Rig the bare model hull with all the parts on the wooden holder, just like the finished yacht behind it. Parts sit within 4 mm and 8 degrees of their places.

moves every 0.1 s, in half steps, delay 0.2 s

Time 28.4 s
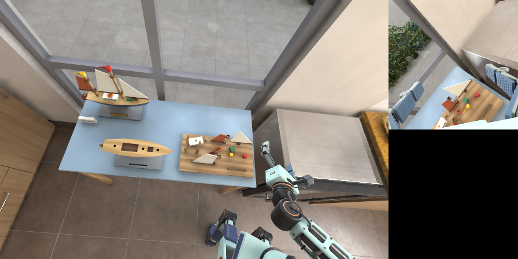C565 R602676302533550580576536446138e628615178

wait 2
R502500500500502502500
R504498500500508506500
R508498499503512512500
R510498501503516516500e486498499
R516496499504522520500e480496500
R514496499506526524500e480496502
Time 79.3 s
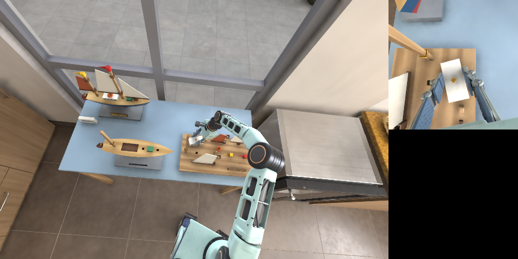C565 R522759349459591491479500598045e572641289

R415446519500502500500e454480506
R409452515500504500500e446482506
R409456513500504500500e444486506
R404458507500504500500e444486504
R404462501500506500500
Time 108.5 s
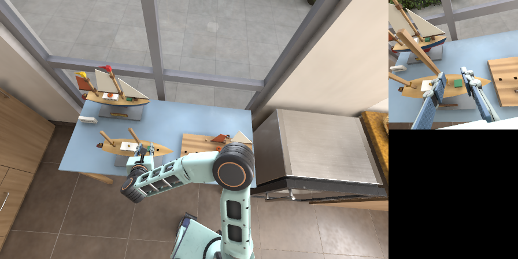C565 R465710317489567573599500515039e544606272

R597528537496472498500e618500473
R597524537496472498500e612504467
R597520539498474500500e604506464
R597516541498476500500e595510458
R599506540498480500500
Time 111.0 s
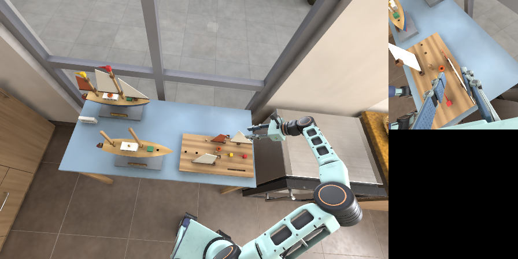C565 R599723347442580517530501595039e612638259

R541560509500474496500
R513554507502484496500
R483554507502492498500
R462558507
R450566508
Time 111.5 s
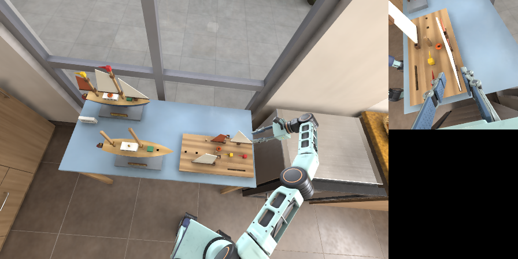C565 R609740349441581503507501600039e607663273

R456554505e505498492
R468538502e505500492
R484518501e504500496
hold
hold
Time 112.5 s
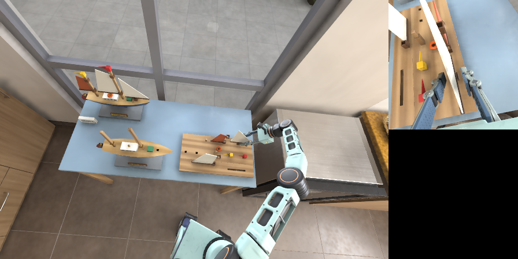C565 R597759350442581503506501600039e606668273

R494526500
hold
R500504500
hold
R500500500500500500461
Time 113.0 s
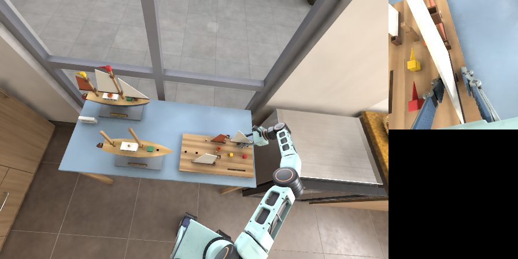C565 R595767350442581504507501600039e605672274

hold
hold
hold
hold
hold
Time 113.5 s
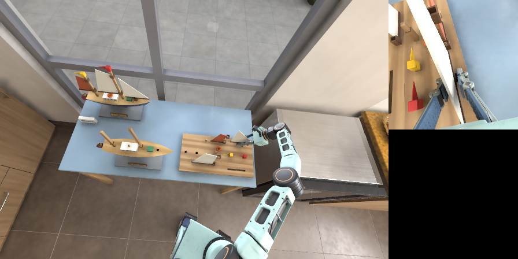C565 R595767350442581504507501600019e605672274

hold
hold
R500482500
R500462500
R500450500
R500444496
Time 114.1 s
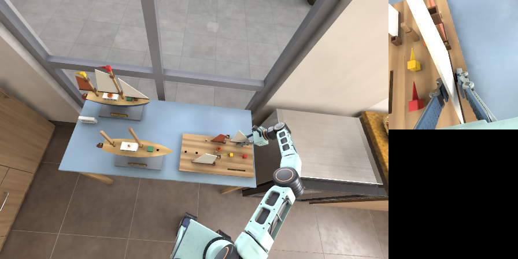C565 R595764350442581504507500600018e606668273

R495430484
R490416473500498500500e521418466
R481410463
R469408458
R453416460498498502500
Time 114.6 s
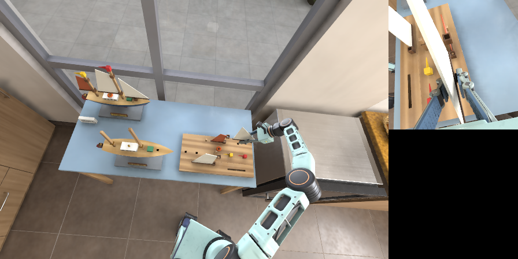C565 R593746346443582504507500600018e611648265

R441422462
R429432469
R418440474e480434471
R408448479e476442480
R404454483e471446486
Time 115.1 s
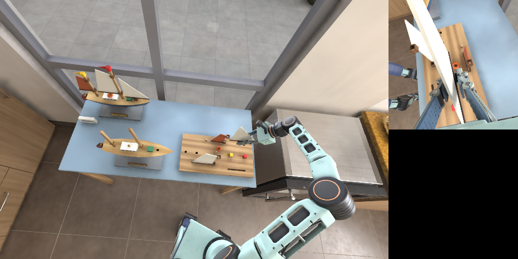C565 R578724336443582503506500600018e607624255

R405462487e467454493
R403466490e466462497
R399470492e466466501
R397474492
R397480494
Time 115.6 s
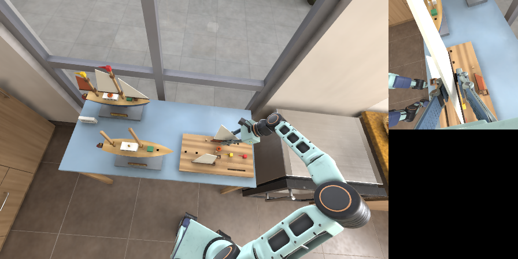C565 R552713331443582502506501600018e598611253

R397484494
R393488496
R397494496
R395500496e464494523
R397508496e464500527
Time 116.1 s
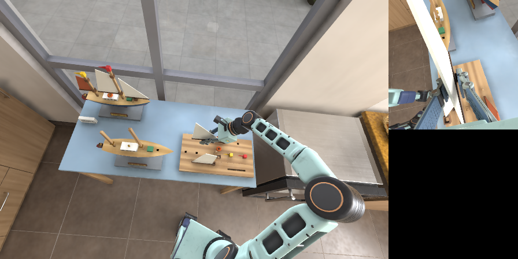C565 R523709329443582502506501600018e586605257

R396518498e458504533
R400528498500502500500e455508538
R404536497e455514540
R406542497e451520544
R409548497e451524544
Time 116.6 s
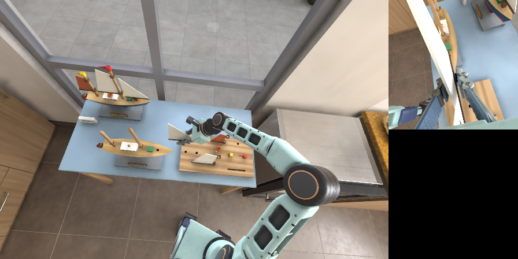C565 R495714327443582502506502600018e574607267

R411554497
R422560498
R436562497502500502500
R460552497
R482538499
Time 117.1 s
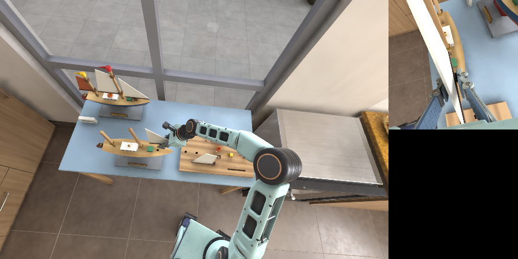C565 R472728326443582502506502600018e560616279

R496518500
hold
R502500500
hold
hold
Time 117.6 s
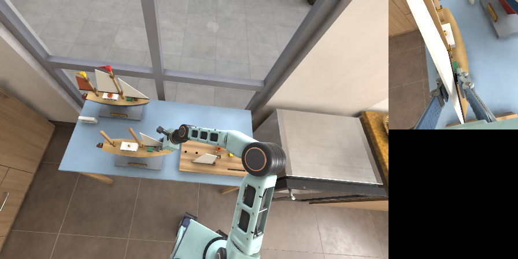C565 R468735326442582503506501600018e559619282

hold
R502508500
R502518500500502498500
R500520500
R500516498
R500516500
R500520500
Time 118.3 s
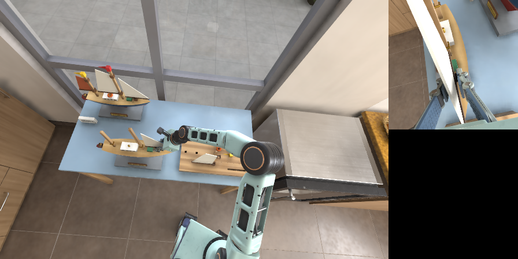C565 R468739326443582503507501600018e558621283

R500522500
R500520500
R500512500
R500504500
hold
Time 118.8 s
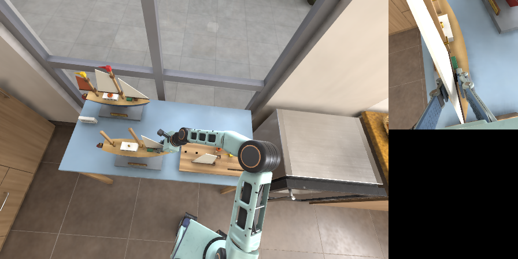C565 R468744326443582503507501600018e558625285

hold
R500500500500500500512
hold
hold
hold
hold
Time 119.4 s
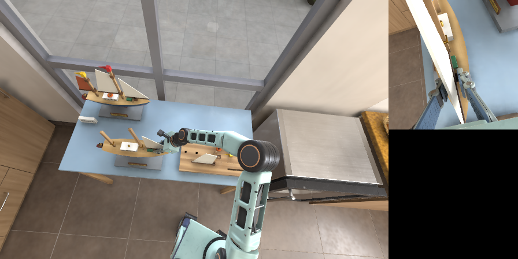C565 R468744326443582503507501600030e558625285

hold
hold
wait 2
R506480500
R512458499
R518442499
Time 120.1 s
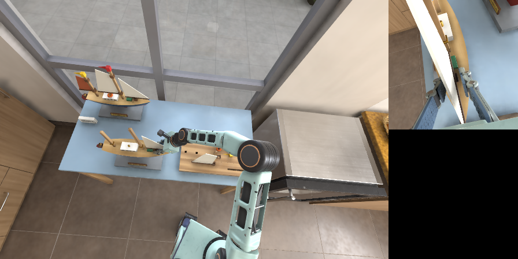C565 R468743326443582503507501600030e558623284

R522436498500500500509e524460468
R534430497
R550428496
R556428496
R556434496
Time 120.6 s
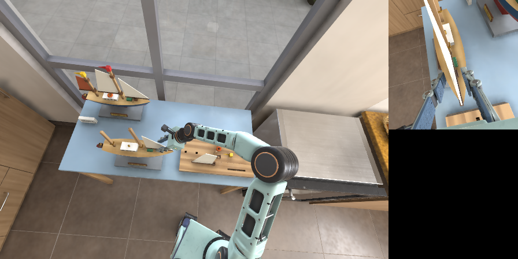C565 R477724325443582504507501600039e565611274

R562450503
R573470510
R586484519
R598490522e555512482
R602494524e555516484
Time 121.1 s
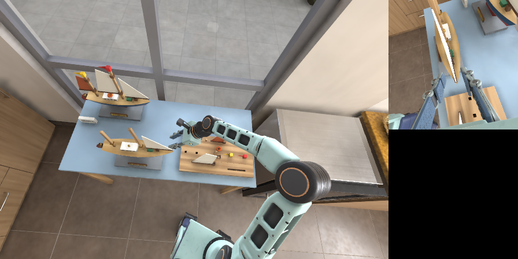C565 R496712327443582504507501600039e575605264

R604498526
R600502526
R600506526
R602508526500498500500
R602512526
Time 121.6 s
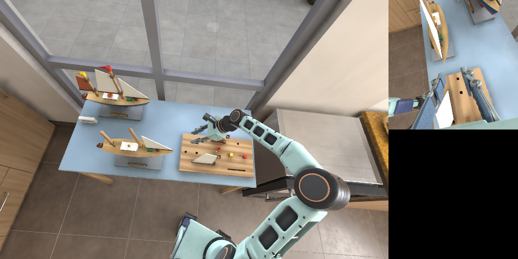C565 R523712335442582503507501600039e588610261

R600514526
R600518526e537540505
R596522527
R595528529
R593536529
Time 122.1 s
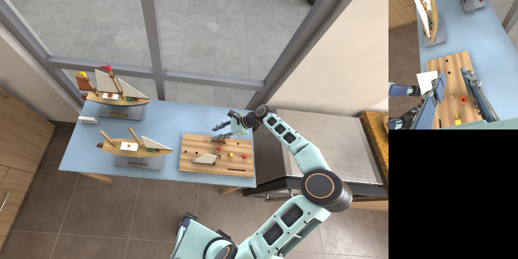C565 R551716342442581503506501600039e598620262

R589542529
R578550526
R562556521
R535550515
R513538507
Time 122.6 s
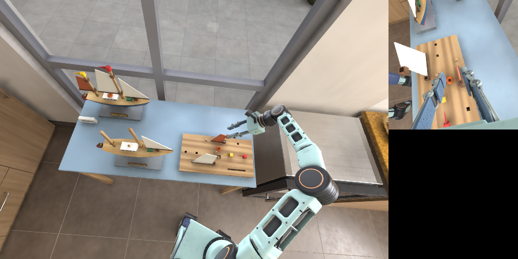C565 R573728350442581503506501600039e603636268

R502520502
hold
R498500500
hold
R498502500
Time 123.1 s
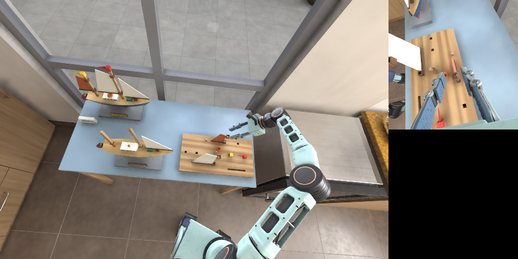C565 R575733351442581503506501600039e604640269

R494518500
R490536501e506524506
R486546503
R488544503500502500500
R490536501
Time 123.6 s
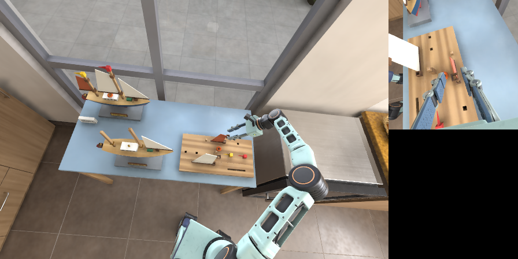C565 R573740351442581503506501600039e604644271

R492526501
R496514500
hold
hold
R500500500500500500461
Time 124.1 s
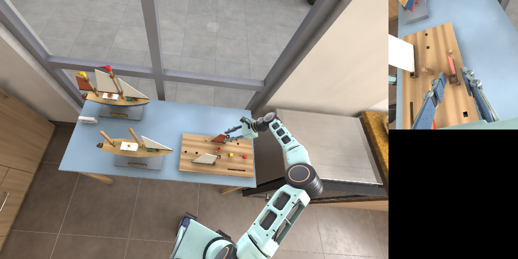C565 R571746351442581503507501600039e604647272

hold
R500500500
hold
hold
hold
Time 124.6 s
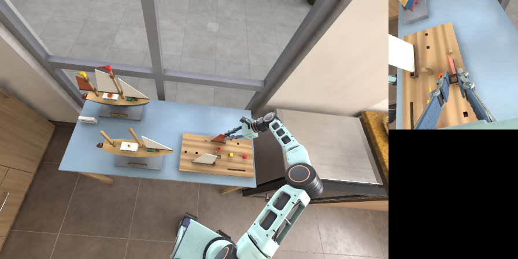C565 R571746351442581503507501600019e604647272

hold
hold
R500482500
R498462500
R490448495
R475444488
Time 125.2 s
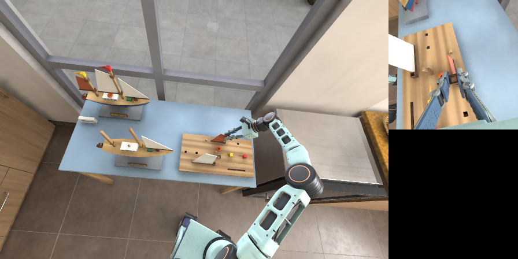C565 R571743351442581503507501600018e604644271

R452438478
R433436467
R425436464
R421438462e483434467
R419440462
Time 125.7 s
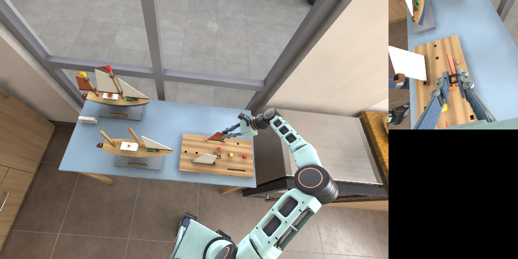C565 R559727346443582504507500600018e600626264

R417442460
R417444462
R415444463
R417446462500500502500
R415446463
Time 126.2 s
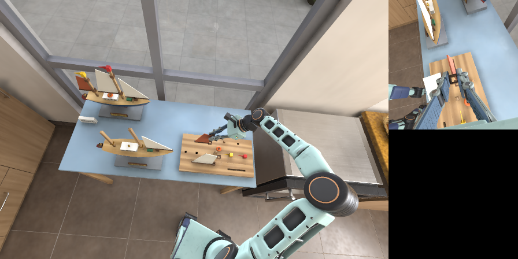C565 R537711335443582504507501600018e592609256

R417446464e464458473
R413444467e462460475
R413446467e458462475
R413446469e454464476
R411446471e454468477
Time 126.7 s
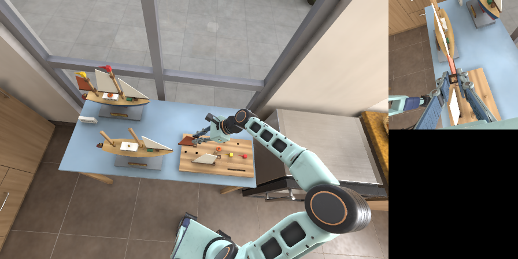C565 R514696324443582504507500600018e580596248

R412446473e454472481
R410444477e453474484
R410444481e453478486
R411446485e455484491
R411446489e458488497
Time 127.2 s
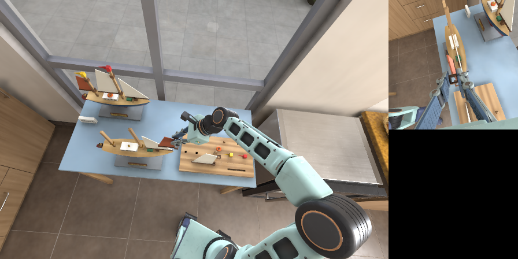C565 R490681317443582503507501600018e567588243

R409444491500500500500e458492501
R407444491e458496505
R405452493e461500515
R404462497e460506525
R398476500e457514535
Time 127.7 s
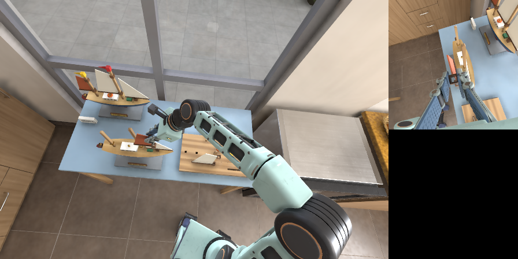C565 R465667313444583503507501600018e555586244

R396488502e453520542
R394494506
R394500506
R394508506
R396512508
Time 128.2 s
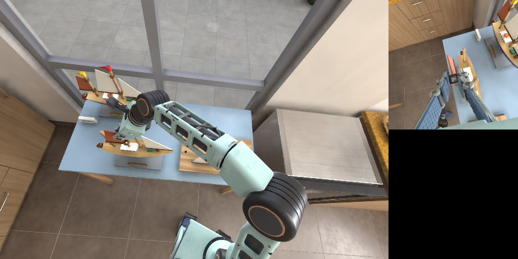C565 R437662313444583502507502600018e540592255

R400516510500500504500
R410518509
R434518507
R460516505502500502500
R484508503
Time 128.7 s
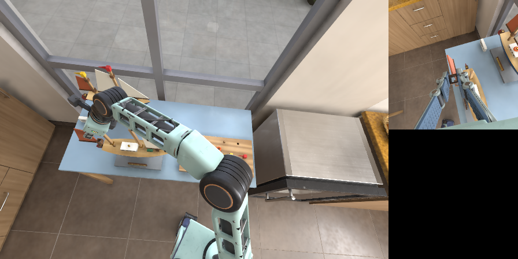C565 R410666314443582502506502600018e522602264

hold
hold
hold
R503504518
R503506536
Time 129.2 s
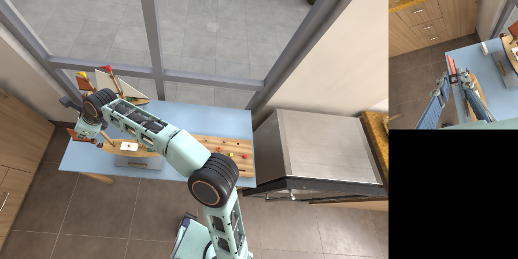C565 R407668315442582503506501600018e520603265

R504510546e492530529
R504510546e492532529
R504508546502500500500
R503510542
R502514526
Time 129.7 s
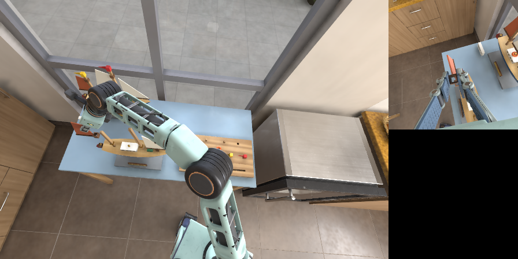C565 R407670325443582502506502600018e518611271

R501516512
R500514504
R500514502
R500514500
R500512500
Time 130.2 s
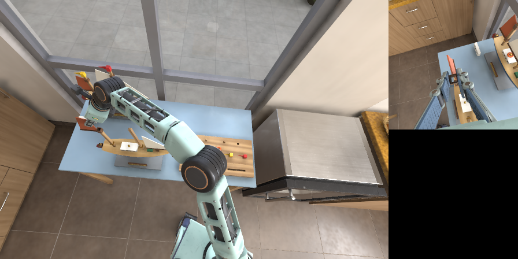C565 R408673330443582503506501600018e517614273

hold
R500504500
hold
hold
R500516500
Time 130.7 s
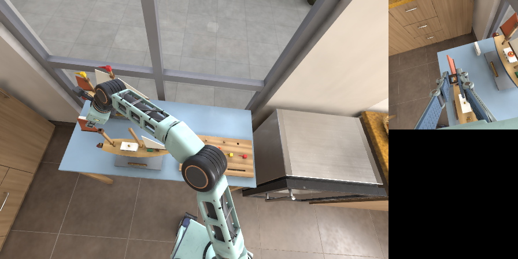C565 R408675330443582503506501600018e517614273

R500534500
R500554500
R500564500
R500568500
R500560502
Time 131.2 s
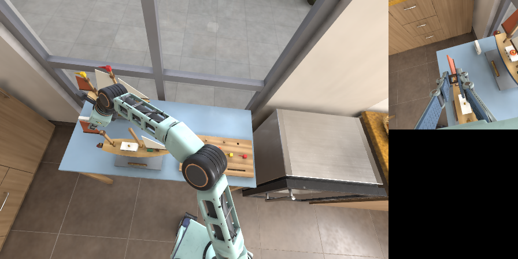C565 R408684330443582503506501600018e517616275

R500546500
R500532500
R500528500e501514512
R500534500
R500548502
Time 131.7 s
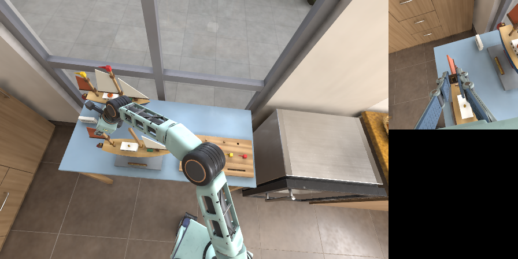C565 R408697330443582503506501600018e517620278

R500556500
R500550498
R500534500
R500518500
hold
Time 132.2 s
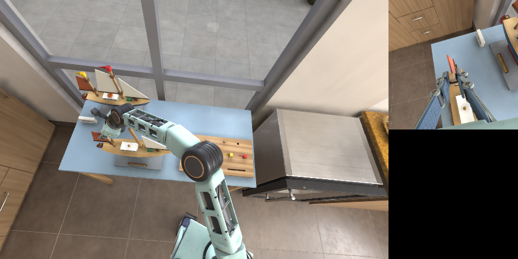C565 R408710330443582503506501600018e517625281

hold
hold
hold
R500500500500500500512
hold
hold
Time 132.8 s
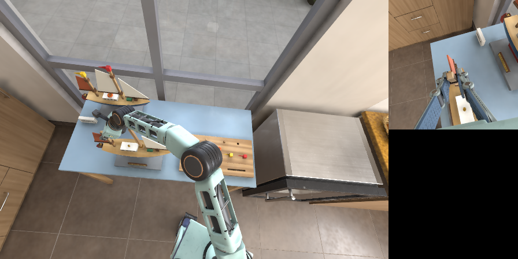C565 R407711330443582503506501600018e517625281

R500500500
hold
hold
R506480500
R512456499
R518440499
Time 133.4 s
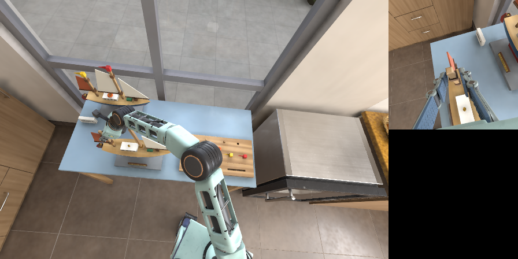C565 R408710330443582503506501600030e517624281

R520436500500500500509
R531440512
R542450525e532488502
R562462543498498502500
R578474554
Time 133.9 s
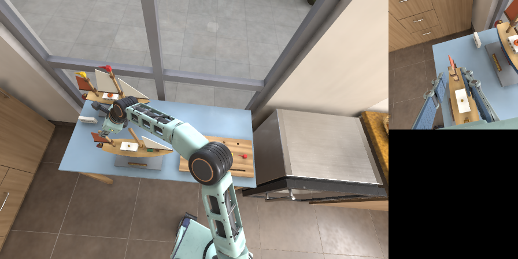C565 R415694332443582503506500600039e524616278

R588486553500498502500
R592496547500498504500
R599508536500498504500
R600518524
R601524512500498502500e580500500
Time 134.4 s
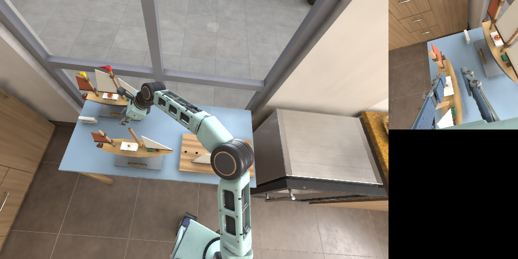C565 R439691346440580502505501600039e540617281

R600528500498500504500e584502497
R602534492e581498488
R597538486500500502500
R595540479500500502500
R596542476498500504500
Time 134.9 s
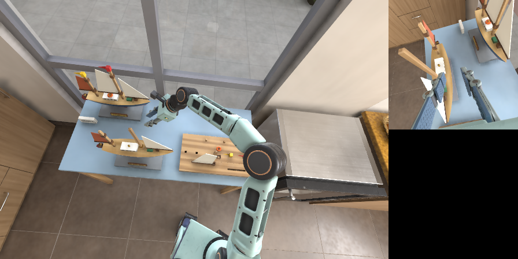C565 R467699346438578503505501600039e562616278

R594540477498502504500
R595544479e574514476
R593540485500500502500
R598538492500500502500
R600538494500502502500
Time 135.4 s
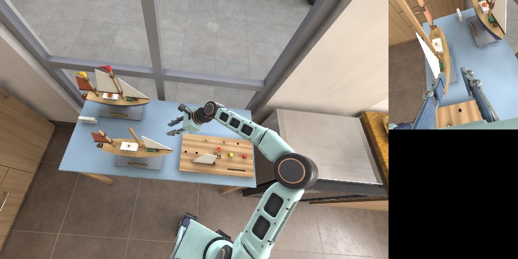C565 R493710341435576504506501600039e583619272

R600538492
R598536490498500502500
R601538488e556532476
R597538486e554532474
R599538484
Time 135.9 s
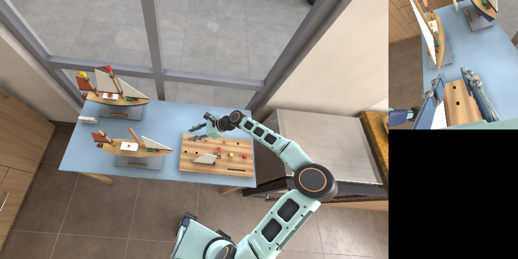C565 R520720339433574504507501600039e599625265

R597536482500498500500
R597538482
R599540482
R599542482500500502500e540540473
R597542482e540544473
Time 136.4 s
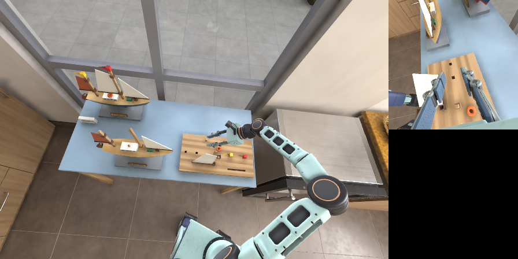C565 R547730335433574504506501600039e611633258

R595542483e532540477
R593544483e527542484
R591548483
R587552483500500500500
R573550484
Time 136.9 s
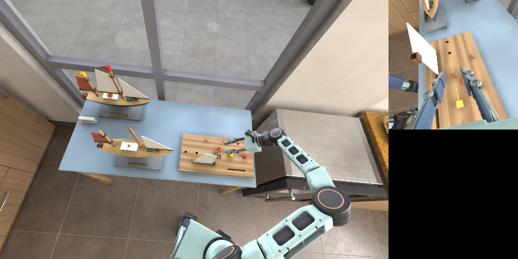C565 R573742330432573504507500600039e620645252

R549544488
R526534494500500500500
R508518499
hold
hold
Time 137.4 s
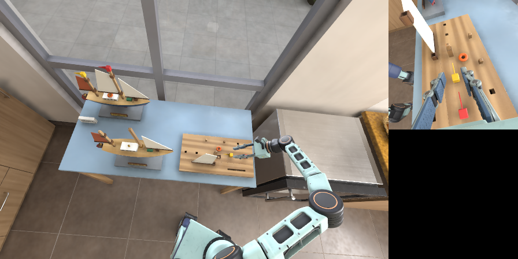C565 R585753328431572504506500600039e622654251

hold
R494518500
R488538501
R484546501498500500500e499532510
R486542501e499530508
